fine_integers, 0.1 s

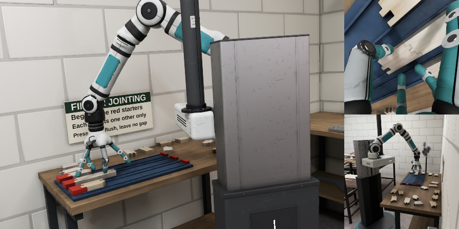R 279 503 57, 1 -2 -100, 92 39 0, 56, tips 0 -37 147, 102 -33 138, 21 29 147, -21 29 147, -101 -33 139. Base. Camera -995 413 439, 98 -16 -15, -17 -98 -7
27890,50303,5656,17293,25968,-169,5614,0,-3679,14715,10184,-3347,13807,2088,2877,14677,-2107,2902,14705,-10124,-3287,13852,0,0,0

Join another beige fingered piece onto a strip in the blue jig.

28948,47372,6550,19196,24627,-211,5926,0,-3723,14711,11086,-3601,13049,2213,3045,14675,-2237,3083,14705,-11095,-3597,13087,-17,10,-1
